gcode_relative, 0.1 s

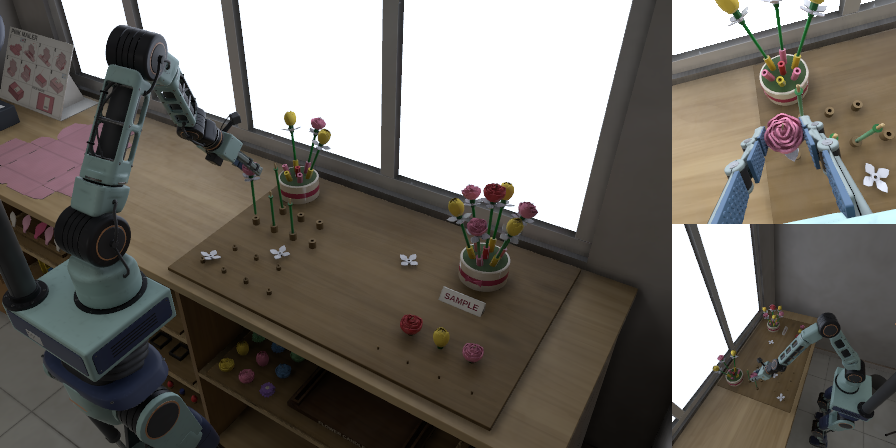R 615 130 212, 63 -1 -78, 2 -100 2, 45. Base. Camera -507 -971 1152, 65 47 -60, 56 -83 -3

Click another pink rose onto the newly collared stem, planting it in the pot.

G91 G1 X8.9 Y4.0 Z12.4 A-1.1 B-0.3 C0.4 S36.9
